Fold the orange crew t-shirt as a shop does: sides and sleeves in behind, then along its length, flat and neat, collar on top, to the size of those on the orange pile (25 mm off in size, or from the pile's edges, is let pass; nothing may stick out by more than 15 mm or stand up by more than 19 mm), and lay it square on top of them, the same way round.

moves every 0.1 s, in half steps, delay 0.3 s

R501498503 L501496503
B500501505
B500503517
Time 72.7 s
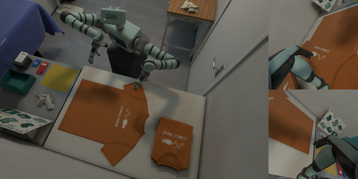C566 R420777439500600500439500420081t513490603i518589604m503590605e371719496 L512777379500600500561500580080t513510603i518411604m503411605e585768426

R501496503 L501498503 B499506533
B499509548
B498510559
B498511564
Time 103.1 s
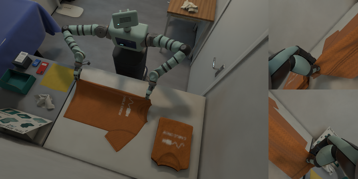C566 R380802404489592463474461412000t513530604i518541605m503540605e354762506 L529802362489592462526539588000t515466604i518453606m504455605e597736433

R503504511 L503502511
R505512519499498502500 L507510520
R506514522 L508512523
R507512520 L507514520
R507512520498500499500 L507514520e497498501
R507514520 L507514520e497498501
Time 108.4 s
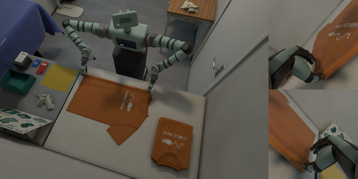C566 R387818428491595471474470408037t513515604i518564605m503564605e355757519 L537818386492595471526531592036t512485604i518436605m504436605e603739439

R498464492512500495500 L497464494514500496500
R501486498504500498500
R501496503 L501496503
hold
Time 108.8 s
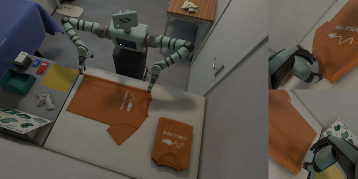C566 R387809427495599485473484405037t513515604i518564605m503564605e356749516 L536809384496599484527517595036t512485604i518436605m504436605e606739444

hold
hold
L501498503
R500496504
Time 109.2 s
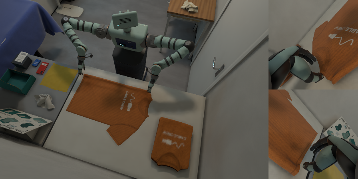C566 R387806426496599488473488405037t513515604i518564605m503564605e356749516 L536806384497599488527513595036t512485604i518436605m504436605e606739444

hold
L502496504
hold
hold
B504500500
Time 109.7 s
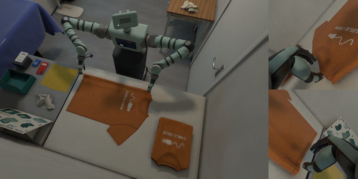C566 R387806427496599488473488405037t513515604i518564605m503564605e356749516 L536806384497599488527513595036t512485604i518436605m504436605e606739444

B516500500
B531500500
L496504491 B541500500
B542500500
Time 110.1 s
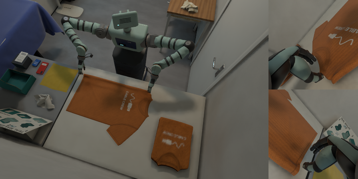C566 R387806427496599488473488405037t513515604i518564605m503564605e356749515 L536806384497599488527513595036t512485604i518436605m504436605e606739443

B534500500
B519500500
hold
hold
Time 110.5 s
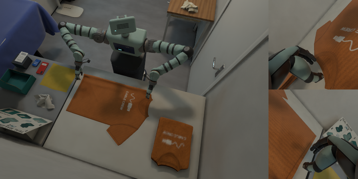C566 R382807410496599489472488405037t513515604i518564605m503564605e351749500 L531807367497599488527512595036t512485604i518436605m504436605e601739428

hold
R496504495
hold
hold
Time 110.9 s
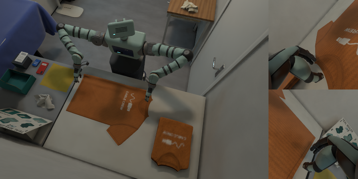C566 R382805407496599488473487405037t513515604i518564605m503564605e351747496 L530806365496599487527513595036t512485604i518436605m504436605e601740424

hold
hold
hold
hold
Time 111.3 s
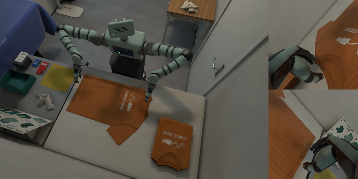C566 R381807406496599489473488405037t513515604i518564605m503564605e350749496 L530806363497599488527512595036t512485604i518436605m504436605e600739423

L501496498
L507494495498498499500
L520490486497494501500
L532484477495488501500
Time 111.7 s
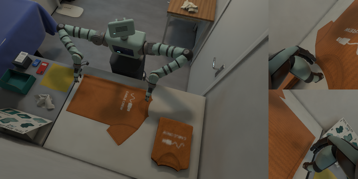C566 R381806407496599488473488405037t513515604i518564605m503564605e350749496 L530806364497599488527513595036t512485604i518436605m504436605e600739423

L541482468495486501500
L544482463495484501500e514522508
L546486460496482502500e514530504
L544490459498482503500e513540498
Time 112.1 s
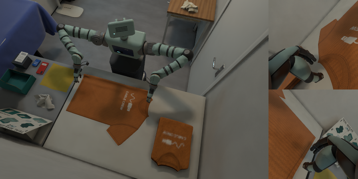C566 R381806406496599488473488405037t513515604i518564605m503564605e350749496 L534804360497599486523515596036t512485604i518436605m504436605e602741425

L540496458500484504500e509546492
L527504460503488506500e504556481
L509510461505492507500e496558470
Re499502497 L488514461508498507500e487560458
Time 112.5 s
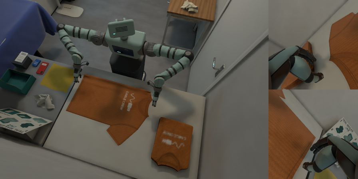C566 R381806406496599488473488405037t513515604i518564605m503564605e350749496 L543802351497599483510517598036t512485604i518436605m504436605e606749426

L468516463509504505500e477556448
L450514467509510501500e468546440
L439510470510514499500e459536435
L430500474508516498500e453524434
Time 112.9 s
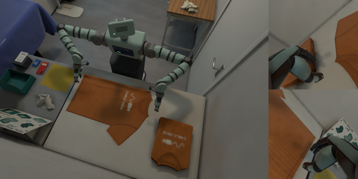C566 R381806406496599488472488405037t513515604i518564605m503564605e350749496 L545805342492599488503512599036t512485604i518436605m504436605e605761420

L429498480506518494500e451514437
L433492484504518493500e453504445
L442488488501516494500e455498454
L454488492501514494500e463496465
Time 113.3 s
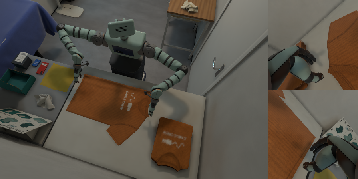C566 R381806406496599488473488405037t513515604i518564605m503564605e350748496 L533808335493600497513504599036t512485604i518436605m504436605e597769407

L465490496501512494500e471496474
L478492499e480496482
L491494499498502499500
hold
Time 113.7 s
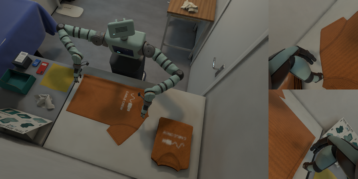C566 R381806406496599488473488405037t513515604i518564605m503564605e350748496 L520807331498600500525500597036t512485604i518436605m504436605e588768397

hold
hold
R492504477501500498500t500499500i500502500m500501500 L499504497t500501500i500499500m500499500
R483510449504500498500t500495500i500506500m500505500 L497512494t500506500i500495500m500495500
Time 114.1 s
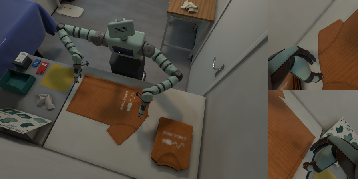C566 R381806406496599488473488405037t513515604i518564605m503564605e350748496 L517806331500600500528500596036t512485604i518436605m504436605e585767395

R480514438505500499500i500505500 L494516490
R482516439504500500500 L497514489i500496500
R485514441504500500500 L499512490
R485512441503500499500 L500512493
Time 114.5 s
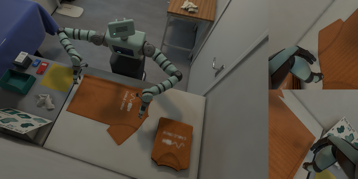C566 R379807401497599490472490404039t513514604i518566605m503565605e348758491 L517808330500600500528500596038t512486604i518435605m504435605e585769394

R484512443503500499500 L500514493
R483512442503500499500 L498514492
R482512439503500499500 L496514491
R482514439504502500500 L496514491
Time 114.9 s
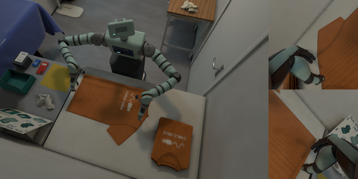C566 R376811389498600494472494404046t513510604i518569605m503569605e348772479 L516811327500600500528500596046t512491604i518431605m503431605e583771393

R482514439504502500500 L497514489
R483512444503500499500 L498512492
R490506469 L499506497
R496498491
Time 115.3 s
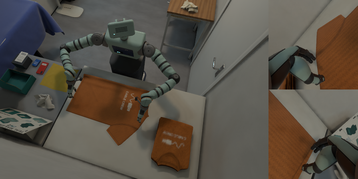C566 R371815374500600499472499404046t513510604i518569605m503569605e351779466 L515815325500600500528500596047t512491604i518431605m503431605e581773392

R499494502
hold
hold
hold
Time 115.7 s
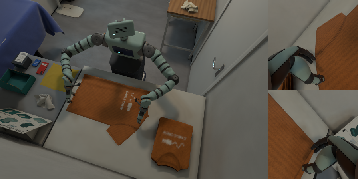C566 R369818366500600501472501404046t513510604i518569605m503569605e354782459 L514818323500600500528500596047t512491604i518431605m503431605e580775392

R500496500 L500496500
R500496500
L499496502
hold
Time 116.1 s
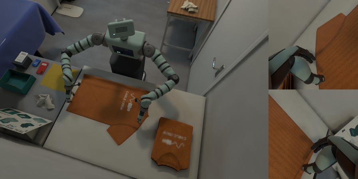C566 R369817366500600500472500404046t513510604i518569605m503569605e354782460 L514817323500600500528500596047t512491604i518431605m503431605e580775392

hold
hold
R499510502 L500510500
R500524500 L500524500
R500528500 L500528500
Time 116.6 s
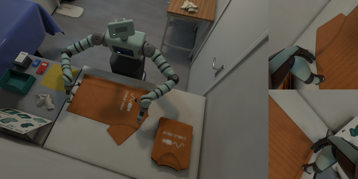C566 R369817365500600500472500404046t513510604i518569605m503569605e354782459 L514817323500600500528500596047t512491604i518431605m503431605e580775392

R499528502 L499528497
R500528500 L499528497
R500526500 L500526500
R499516502 L502516501
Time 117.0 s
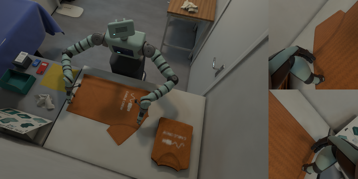C566 R368823365500600500472500404046t513510604i518569605m503569605e355784459 L514823322500600500528500596047t512491604i518431605m503431605e580777392

hold
hold
hold
hold
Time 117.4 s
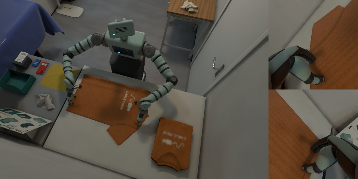C566 R368828365500600500472500404046t513510604i518569605m503569605e356787460 L514828322500600500528500596047t512491604i518431605m503431605e579780392

R502496501
hold
R503496502
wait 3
L499498502
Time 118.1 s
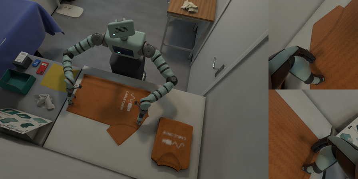C566 R369828365500600500472500404046t513510604i518569605m503569605e356787460 L514828322500600500528500596047t512491604i518431605m503431605e579780392

R499500502 L499502502
R499502502 L501504503
R501504503 L501504503
L501506503
R502502501
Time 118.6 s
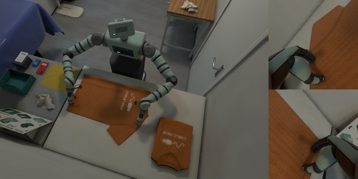C566 R368828365500600500472500404046t513510604i518569605m503569605e356787460 L514828322500600500528500596047t512491604i518431605m503431605e579781392

L502506501502502501500
Rt500499500 Lt501500501
hold
Rm501500500
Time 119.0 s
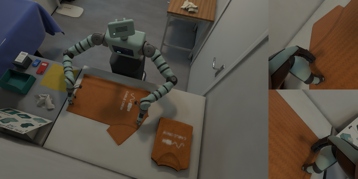C566 R369828365500600500472500404046t513510604i518569605m503569605e356788460 L514829322500600500528501596047t512490604i517431605m503431605e579781392

hold
Ri500501500 L501506503
R502502501 Li501500500m500499501
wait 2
R501502503t500505500i500495500m500495500 L501506503t500496500i500505500m500505500
R502502504 L501506505
R501502505t500505500i500495500 L500504507i500505500m500505500
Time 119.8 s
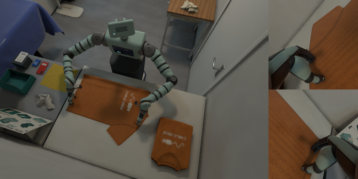C566 R369828365500600500472500404047t513510604i518569605m504569605e356788459 L514828322499600500528500596046t513490605i518431605m504431605e579781392

R501502505t500504500i500495500m500496500 L501504505t500496500i500505500m500505500
R503502506t500504500i500495500m500496500 L503506506t501496500i500505500m500505500
R502500508t500504500i500495500m500496500 L503504506t501496500i500505500m500505500
Rt500504500i500495500m499496500 L503504506t500495500i500505500m500505500
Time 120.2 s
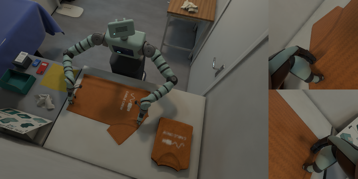C566 R369828366500600500472500404039t513513604i518565605m504565605e356788460 L514828323499600500529500596039t512487605i518435605m504435605e579781392

R501502505t500504500i500495500m499496500 L502504508t500495500i500505500m500505500
R503502506t500504500i500495500m500496500 L502504508t500495500i500505500m500505500
R503502506t500504500i500495500m500496500 L503504506t501494500i500505500m500505500
R502502508t500504500i500495500m500496500 L503504506t501494500i500506500m500505500
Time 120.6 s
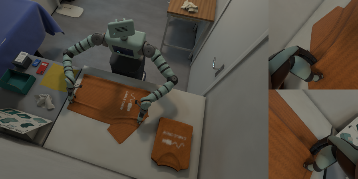C566 R369828366500600500472500404031t513517604i518560605m504561605e355787461 L514828323499600500529500596031t512484605i518440605m504440605e580781392

R502502508t500504500i500495500m500496500 L503504506t501494500i500506500m500505500
R503502506t500504500i500495500m500496500 L503504506t501494500i500506500m500505500
R503502506t500504500i500495500m500496500 L503504506t500494500i500506500m500505500
R501504505t500504500i500494500m500496500 L503504506t500494500i500506500m500505500
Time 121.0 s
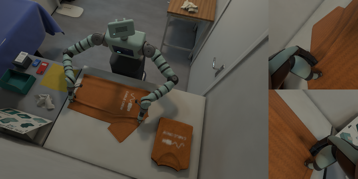C566 R369828368500600500472500404022t513521604i518555605m503556605e355787462 L515828325499600500529500596020t512479605i518446606m504446605e581780393

R501504505t500504500i500494499m500496500 L502504508t500493500i500506500m500505500
R501504505t500504500i500494499m500496500 Lt500493499i500507499m500505500
Rt500504500i500494500m500496500 Lt500493499i500507498m500505499
Rt500505500m500496500 Lt500495499i500507498m500506499
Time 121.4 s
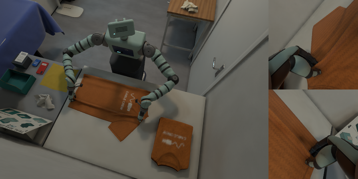C566 R370828369500600499472499404011t512526604i518549606m503550605e355787463 L515828326499600500529500596007t513473605i518453606m504453605e581780393

R501504503t500505500i499494499m500496500 Lt500497499
Rt500506500i499493498m500495500 Li499501500m500506500
Rt500502499m500495500 Lt501487496i498507497m500504498
Ri500497499m500495500 Lt503471488i497517492m501508495
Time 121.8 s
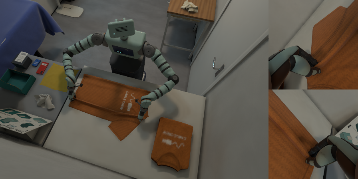C566 R370828369500600499472500404005t513528605i518545606m503547605e354787463 L515828326499600500529500596001t512471605i519457606m504456606e582780394

Rm500494499 Lt506458476i496526484m501512491
Rt502520494i499488495m501495497 Lt507456472i496528482m501515491
Rt504535484i497479489m501491494
Rt506545472i494472482m501488491 Li496528482m501515491
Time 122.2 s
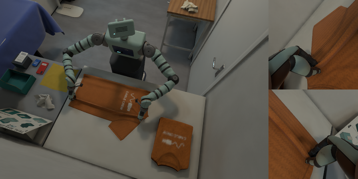C566 R370828369500600500472500404002t513527605i518542606m503542606e354787463 L515828326499600500529500596000t513470605i518458605m505458606e582780394

Rt506544472i492474484m501486491
Ri494472482 Lt507457472
hold
Rt507543472i495471481m502485491
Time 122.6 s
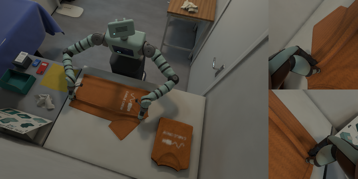C566 R370828369500600500472500404000t513530605i519541605m504542605e354787463 L515828326499600500529500596000t513470605i518458605m503458606e582780394

hold
R498498503 L502498504
R499486509502500501500 L505486507501498498500
R499472513503500499500 L507472511
R500464516503500499500 L508462514501500498500
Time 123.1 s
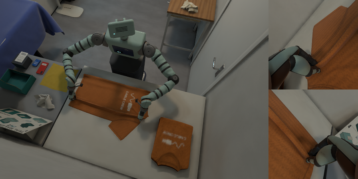C566 R370828369500600500472500404000t512530605i518541605m503542605e354787463 L515828326499600500529500596000t513470605i518458605m503458606e582780394

R502462517503500499500 L508462518504500498500
R505462519503500499500 L508462518
R506464522504500500500 L507462520503500499500
R506464522505500499500 L507464520505500499500
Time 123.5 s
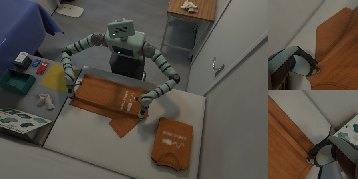C566 R370823372500600502472502404000t512530605i518541605m503542605e353784464 L517823329501600501528499596000t513470605i518458605m503458606e584777394

R506464522505500499500 L506466522505500499500
R506466522 L506466522505500499500
R508468523504500498500 L508468523
R505468524505500499500 L507468525505500499500
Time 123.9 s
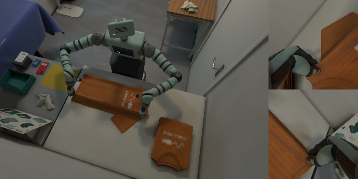C566 R371815376501600505472505404000t512530605i518541605m503542605e351778466 L518815333502600504528496596000t513470605i518458605m503458606e586772395

R505468524505500499500 L507468525
R505468524505500499500 L508468523504500498500
R507466525505500499500 L508466523505500499500
R507462527505500499500 L507462527505500499500
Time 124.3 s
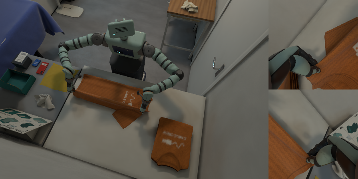C566 R372808381502600508472508404000t512530605i518541605m503542605e350773468 L519808338503600507527492596000t513469605i518458605m503458606e588767397

R508460530505500499500 L510460531505500499500
R510460531505500499500 L510460531505500499500
R510460531505500499500 L510460531505500499500
R508462530505500499500 L508462530505500499500
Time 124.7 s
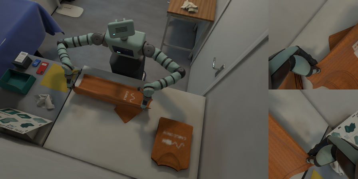C566 R374802386502599511472511405000t512530605i518541605m503542605e349767471 L521802342504599510527489596000t513469605i518458605m503458606e590761399

R508460530505500499500 L508460530505500499500
R507460532506500497500 L510460531507500500500
R507460532506500497500 L510460531507500500500
R509462533506500497500 L510460531506500497500
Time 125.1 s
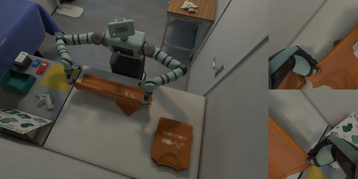C566 R376793393503599515472515405000t512530605i518541605m503542605e349760474 L523793350505599514527485595000t513469605i518458605m503458606e592756402

R509462533505500499500 L510462531506500497500
R509460533507500500500 L510462531507500500500
R509462533508500498500 L510462531507500500500
R509466533506500497500 L511464534506500497500
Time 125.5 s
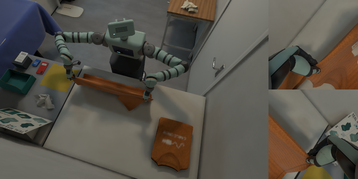C566 R378785400506598519472520406000t512530605i518541605m503542605e349754478 L525785357506598519527480594000t513469605i518458605m503458606e594750405

R508468534505500499500 L511468536506500497500
R509468537507500500500 L510468538508500498500
R510472538508498498500 L511472536507500500500
R510480538506500497500 L511482536505500499500
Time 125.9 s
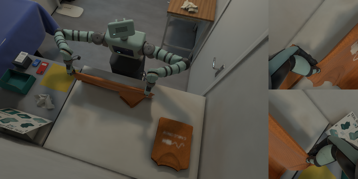C566 R380778406507597523472524407000t512530605i518541605m503542605e349748482 L527778363507597523526476594000t513469605i518458605m503458606e595746408

R510486538505500499500 L510488538505500499500
R510490538505500499500 L510488538505500499500
R510492538505500499500 L511490536505500499500
R509496533505500499500 L511496534505500499500
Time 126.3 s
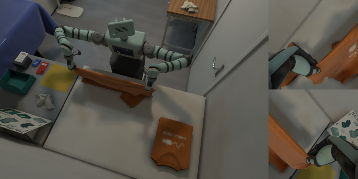C566 R382772415508596528473529408000t512530605i518541605m503542605e351744487 L529772372508596527526472592000t513469605i518458605m503458606e597742413

R506500529505500499500 L509500528505500499500
R506500529 L508500526505500499500
R507500525504500498500 L507500525
hold
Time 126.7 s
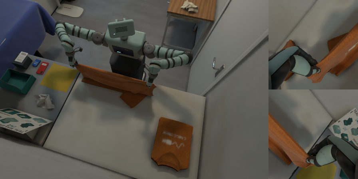C566 R385772423508595531473532409000t512530605i518541605m503542605e352740493 L531772380509595531526468591000t513469605i518458605m503458606e599740418

hold
hold
L502498501
hold
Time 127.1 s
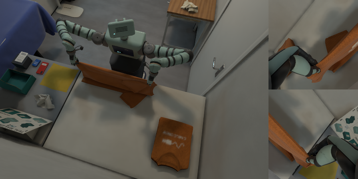C566 R386772426509594533474534410000t512530605i518541605m503542605e354737498 L532772383510594532526466591000t513469605i518458605m503458606e601739421

hold
R499498506 L502496504
L502496504
hold
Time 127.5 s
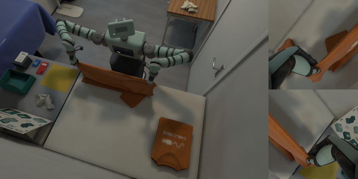C566 R386772426510594533474535410000t512530605i518541605m503542605e354737498 L532772383510594533526466590000t513469605i518458605m503458606e601739421

hold
hold
hold
hold
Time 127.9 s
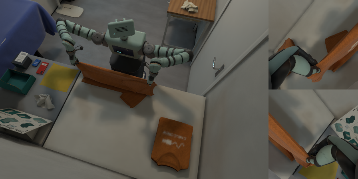C566 R386772427510594533474535410000t512530605i518541605m503542605e354737499 L533772383510594533526466590000t513469605i518458605m503458606e601739422

hold
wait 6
R496500491 L499502490503500499500
R494504478 L494504478
R492506470 L489506471
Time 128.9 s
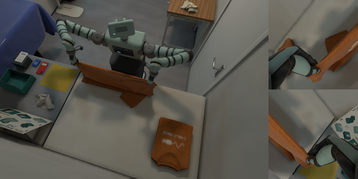C566 R385772426510594533474535410000t512530605i518541605m503542605e354737498 L533772383510594533526466590000t513469605i518458605m503458606e601739422

R492504470502500501500 L492506470500502500500
R493504473503500499500 L493506473502502501500
R493504475 L493506475
R494508478 L492508477501500498500
